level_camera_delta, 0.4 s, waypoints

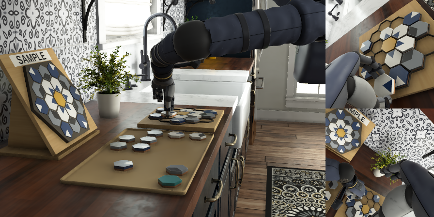R 92 -46 1335, 0 100 0, -96 0 28, 96, tips 15 -12 123, 21 106 124, 4 106 125, -13 107 122, -28 104 102. L 18 308 1387, 0 100 0, -5 0 -100, 41, tips 15 -18 124, 24 -74 125, 6 -75 125, -10 -43 56, -22 -42 51. Camera 1283, 0 21 98, 100 0 0

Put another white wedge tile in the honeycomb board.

R500500500 L514503599501515501485t501489499i499505499m500505499r500500500l501500501
